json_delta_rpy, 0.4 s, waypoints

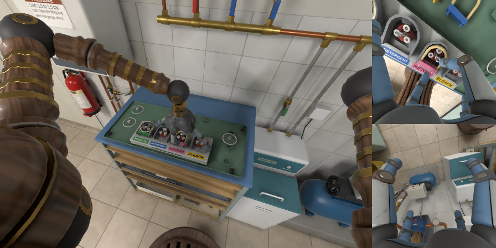R 516 -706 259, 0 0 -100, 84 54 0, 195, tips 0 -110 179, 109 0 179, 0 109 179, -109 0 179. L 537 189 96, 6 0 -100, 98 -17 6, 43, tips 0 32 179, 143 0 160, 0 -31 178, -140 0 162. Base. Camera 111 24 709, 63 21 -75, 32 -95 0

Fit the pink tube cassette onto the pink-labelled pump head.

{"right": {"position": {"x": 0.3, "y": 0.2, "z": -0.2}, "rotation": {"roll": -0.1, "pitch": 0.0, "yaw": 0.0}, "middle": {"middle_x": 0.0, "middle_y": -0.1, "middle_z": 0.0}}, "left": {"position": {"x": 19.4, "y": 5.9, "z": -2.9}, "rotation": {"roll": 0.7, "pitch": 6.0, "yaw": -12.3}, "grip": 0.25, "thumb": {"thumb_x": 0.0, "thumb_y": 2.5, "thumb_z": 0.4}, "index": {"index_x": 2.8, "index_y": 0.0, "index_z": -1.8}, "middle": {"middle_x": 0.0, "middle_y": -3.5, "middle_z": 0.6}, "ring": {"ring_x": -5.3, "ring_y": 0.0, "ring_z": -3.5}}, "base": {"forward": -0.2, "left": 0.5, "turn_left": 0.0}}
